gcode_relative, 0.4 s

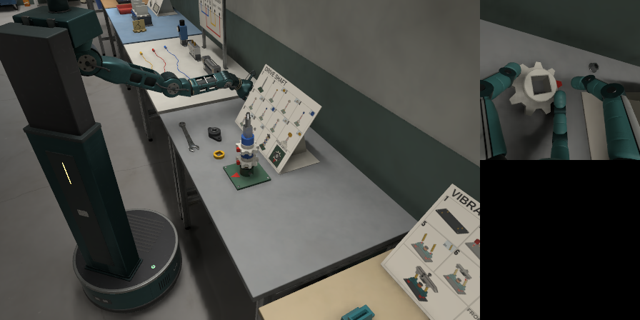R 577 -563 35, 16 -78 -60, -96 -26 9, 53, tips 0 -70 152, 24 14 153, -7 4 152. Base. Camera -900 -856 839, 76 21 -62, 27 -96 1

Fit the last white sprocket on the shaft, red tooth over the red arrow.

G91 G1 X0.1 Y0.1 Z-0.5 A0.0 B0.0 C0.0 S43.0
M100 (thumb) 0.0 16.3 0.3
